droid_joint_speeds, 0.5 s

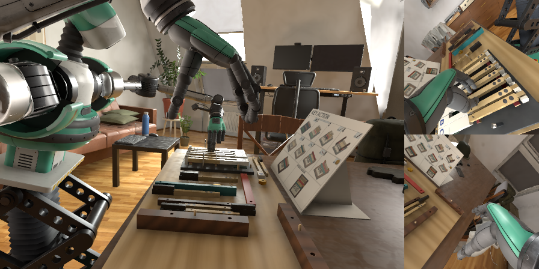R joints 119 98 -70 123 -88 88 -154, 418 -384 304, 1 0 -100, 100 -1 1, 96, tips 15 -12 123, 21 106 124, 4 106 125, -13 107 122, -28 104 102. L joints 107 57 -106 67 137 -81 -96, 549 320 66, -2 -4 -100, 15 99 -4, 18, tips 15 -31 124, 24 -65 126, 7 -62 125, -10 -42 58, -22 -41 52. Torso joints 165. Base. Camera 350 -788 352, 14 97 -20, 99 -13 5

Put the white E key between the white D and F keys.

[0.00, 0.00, 0.00, 0.00, 0.00, 0.00, 0.00, 0.00, 0.000, 0.000, 0.000, 0.000, 0.000, 0.000, 0.000, 0.000, 0.000, 0.000, 0.000, 0.000, 0.000, 0.000, 0.000, 0.13, 0.03, 0.09, 0.03, -0.04, -0.16, 0.14, 0.82, 0.000, -0.003, 0.000, 0.000, 0.005, 0.000, 0.000, 0.000, 0.000, 0.000, 0.000, 0.009, 0.001, 0.003, 0.009, 0.000, 0.000, 0.000, 0.000]
